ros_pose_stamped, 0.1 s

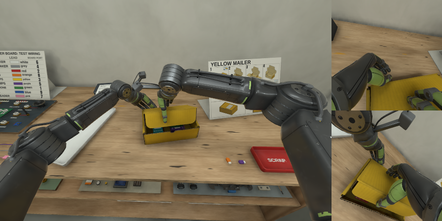R 544 -7 123, -4 0 -100, 99 10 -4, 90, tips 14 -9 123, 21 96 125, 4 96 126, -13 96 122, -27 96 107. L 655 38 61, -6 -68 -73, -93 -22 28, 6, tips 16 -37 124, 21 -58 125, 4 -58 125, -13 -59 122, -27 -61 110. Base. Head -2 39. Camera 108 -3 482, 78 -3 -63, -4 -100 0
right_pose: {position: {x: 0.5436, y: -0.0075, z: 0.1233}, orientation: {x: -0.671, y: -0.741, z: 0.012, w: 0.013}}
right_gripper: {position: 0.0900}
right_thumb: {thumb_x: 0.0143, thumb_y: -0.0088, thumb_z: 0.1232}
right_index: {index_x: 0.0209, index_y: 0.0961, index_z: 0.1253}
right_middle: {middle_x: 0.0038, middle_y: 0.0962, middle_z: 0.1257}
right_ring: {ring_x: -0.0126, ring_y: 0.0961, ring_z: 0.1218}
right_little: {little_x: -0.0271, little_y: 0.0956, little_z: 0.1067}
left_pose: {position: {x: 0.6546, y: 0.0378, z: 0.0609}, orientation: {x: 0.759, y: -0.538, z: 0.184, w: 0.317}}
left_gripper: {position: 0.0062}
left_thumb: {thumb_x: 0.0156, thumb_y: -0.0368, thumb_z: 0.1244}
left_index: {index_x: 0.0209, index_y: -0.0580, index_z: 0.1253}
left_middle: {middle_x: 0.0043, middle_y: -0.0581, middle_z: 0.1249}
left_ring: {ring_x: -0.0128, ring_y: -0.0587, ring_z: 0.1217}
left_little: {little_x: -0.0270, little_y: -0.0606, little_z: 0.1096}
base: {forward: 0.0000, left: 0.0000, turn_left: 0.000}
head: {pan: -0.037, tilt: 0.679}

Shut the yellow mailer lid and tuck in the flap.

right_pose: {position: {x: 0.5454, y: -0.0085, z: 0.1116}, orientation: {x: -0.672, y: -0.740, z: -0.018, w: -0.016}}
right_gripper: {position: 0.0735}
right_thumb: {thumb_x: 0.0138, thumb_y: 0.0039, thumb_z: 0.1252}
right_index: {index_x: 0.0208, index_y: 0.0966, index_z: 0.1254}
right_middle: {middle_x: 0.0039, middle_y: 0.0957, middle_z: 0.1258}
right_ring: {ring_x: -0.0126, ring_y: 0.0959, ring_z: 0.1215}
right_little: {little_x: -0.0273, little_y: 0.0973, little_z: 0.1067}
left_pose: {position: {x: 0.6538, y: 0.0370, z: 0.0606}, orientation: {x: 0.759, y: -0.539, z: 0.184, w: 0.317}}
left_gripper: {position: 0.0089}
left_thumb: {thumb_x: 0.0146, thumb_y: -0.0339, thumb_z: 0.1244}
left_index: {index_x: 0.0208, index_y: -0.0582, index_z: 0.1253}
left_middle: {middle_x: 0.0043, middle_y: -0.0583, middle_z: 0.1249}
left_ring: {ring_x: -0.0128, ring_y: -0.0590, ring_z: 0.1217}
left_little: {little_x: -0.0271, little_y: -0.0605, little_z: 0.1096}
base: {forward: 0.0000, left: 0.0001, turn_left: 0.000}
head: {pan: -0.036, tilt: 0.679}
